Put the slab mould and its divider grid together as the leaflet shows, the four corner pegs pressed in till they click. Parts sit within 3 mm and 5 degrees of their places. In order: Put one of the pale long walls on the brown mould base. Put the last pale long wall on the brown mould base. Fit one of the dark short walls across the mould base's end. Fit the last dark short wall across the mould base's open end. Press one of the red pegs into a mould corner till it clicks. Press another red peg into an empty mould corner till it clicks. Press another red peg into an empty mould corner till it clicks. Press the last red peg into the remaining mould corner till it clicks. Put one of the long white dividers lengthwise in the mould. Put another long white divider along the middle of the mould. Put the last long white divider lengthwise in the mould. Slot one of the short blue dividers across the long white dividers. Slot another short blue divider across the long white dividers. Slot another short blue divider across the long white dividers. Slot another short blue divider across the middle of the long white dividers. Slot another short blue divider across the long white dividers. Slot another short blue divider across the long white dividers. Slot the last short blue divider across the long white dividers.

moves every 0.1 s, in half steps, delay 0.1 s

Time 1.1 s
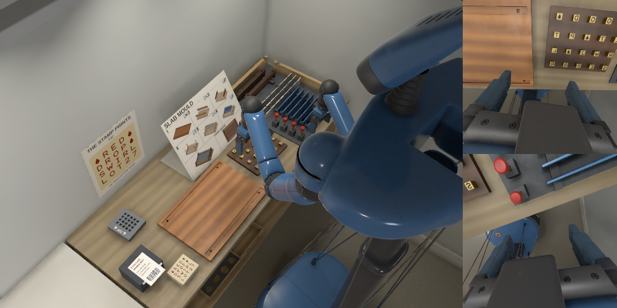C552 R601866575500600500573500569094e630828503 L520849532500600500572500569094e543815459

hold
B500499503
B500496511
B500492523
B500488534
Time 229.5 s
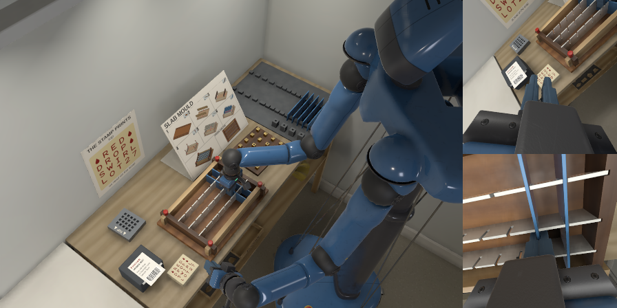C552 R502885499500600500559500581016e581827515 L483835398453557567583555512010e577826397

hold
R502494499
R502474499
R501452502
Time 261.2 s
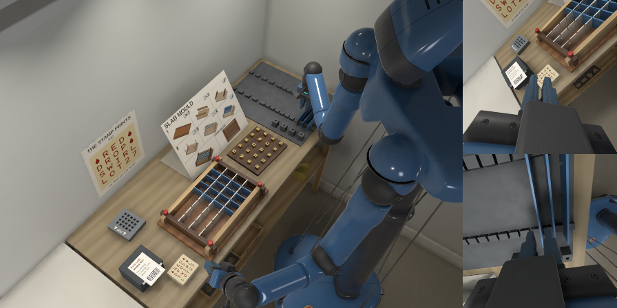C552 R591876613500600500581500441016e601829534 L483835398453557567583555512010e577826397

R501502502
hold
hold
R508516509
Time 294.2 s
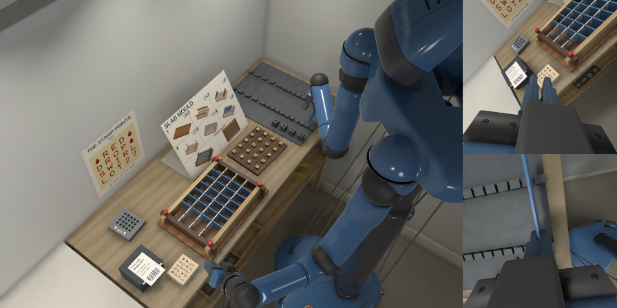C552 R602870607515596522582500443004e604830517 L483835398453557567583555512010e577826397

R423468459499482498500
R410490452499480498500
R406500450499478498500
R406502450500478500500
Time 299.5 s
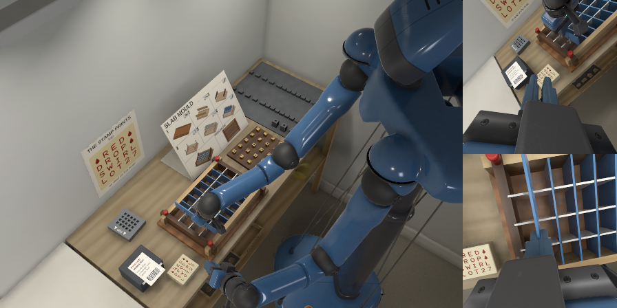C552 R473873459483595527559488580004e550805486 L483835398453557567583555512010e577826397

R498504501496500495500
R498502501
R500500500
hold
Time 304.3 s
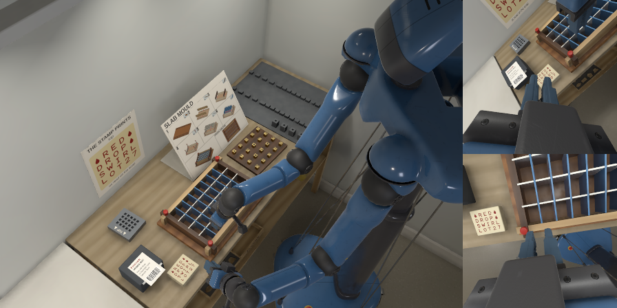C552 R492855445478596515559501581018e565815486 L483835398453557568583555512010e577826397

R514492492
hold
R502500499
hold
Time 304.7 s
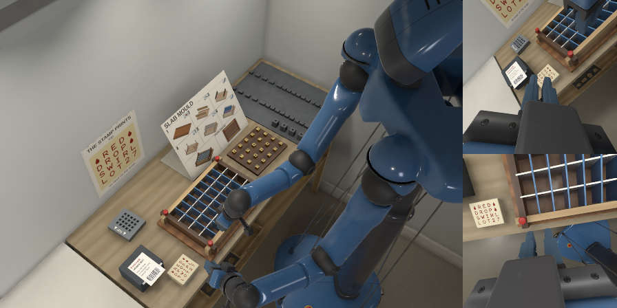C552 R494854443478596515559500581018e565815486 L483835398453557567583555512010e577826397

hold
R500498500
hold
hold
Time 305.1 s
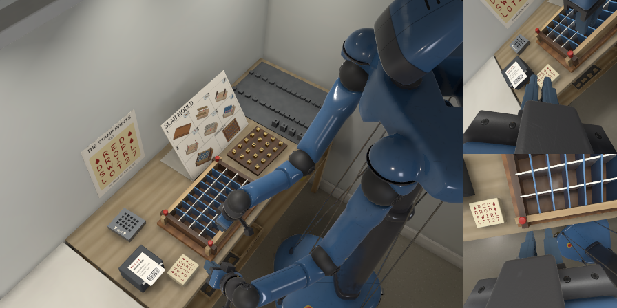C552 R494854443478596515559500581018e565815485 L483835398453557567583555512010e577826397

hold
hold
hold
hold
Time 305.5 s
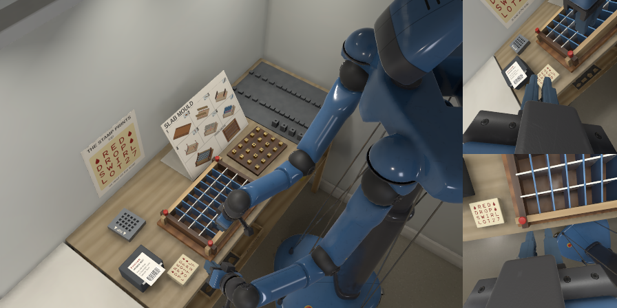C552 R494854443478596515559500581018e565815485 L483835398453557567583555512010e577826397

done
